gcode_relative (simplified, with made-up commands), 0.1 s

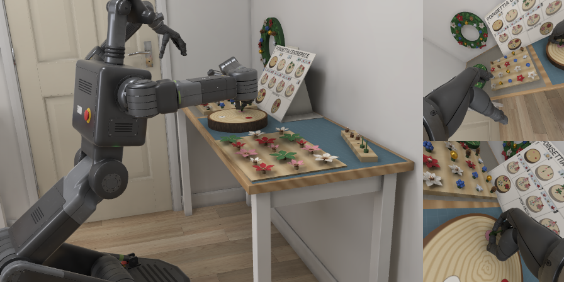R 621 72 45, 4 0 -100, 88 47 3, 3, tips 18 33 106, 19 58 108, 6 45 63, -10 42 56, -22 42 50. L 477 395 264, 0 0 -100, -100 0 0, 96, tips 15 12 123, 21 -106 124, 4 -106 125, -13 -107 122, -28 -104 102. Base. Camera -425 -1444 501, 48 82 -30, 85 -52 -5

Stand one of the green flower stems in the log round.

T1 G91 G1 X-0.1 Y0.6 Z-2.6 A0.0 B0.0 C0.0 S0.0
